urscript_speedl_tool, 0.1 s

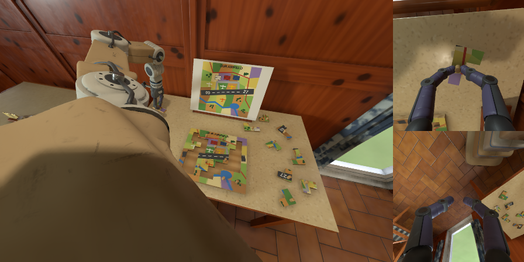R 435 296 -217, 0 100 0, -51 0 86, 18, tips 0 -17 146, 0 17 147. L -226 537 622, -13 99 4, 27 0 96, 6, tips 0 11 146, 0 -12 146. Base. Head 59 51. Camera 614, 0 78 62, 100 0 0

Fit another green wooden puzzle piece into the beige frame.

speedl(in_tool([-0.005, -0.002, 0.002, 0.00, 0.00, 0.00]), a=5) # right
rq_move(219) # right
set_thumb([0.000, 0.000, 0.000]) # right
set_index([0.000, 0.000, 0.000]) # right
speedl(in_tool([-0.249, -0.099, -0.046, 0.10, 0.01, -0.97]), a=5) # left
rq_move(255) # left
set_thumb([0.000, 0.000, 0.000]) # left
set_index([0.000, 0.000, 0.000]) # left
set_base([0.000, 0.000, 0.00])
set_head([0.00, 0.00])
